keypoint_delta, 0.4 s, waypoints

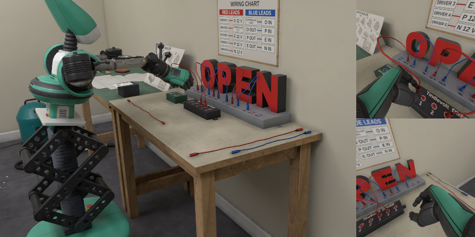R 15 376 1621, 23 71 66, 94 0 -33, 6, tips 15 32 125, 16 61 125, 6 43 74, -10 40 66, -22 40 59. L 6 458 1935, 67 72 -20, -25 -4 -97, 1, tips 16 -36 125, 17 -58 126, 7 -45 63, -10 -43 56, -22 -42 51. Base. Camera 578, -2 31 95, 100 6 0

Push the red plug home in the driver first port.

R500500500t500500499i499500500m500500500r500500500l500500500 L534539489499504510496502501t502485495i501514494m500501500r500500500l501500500 B500500500
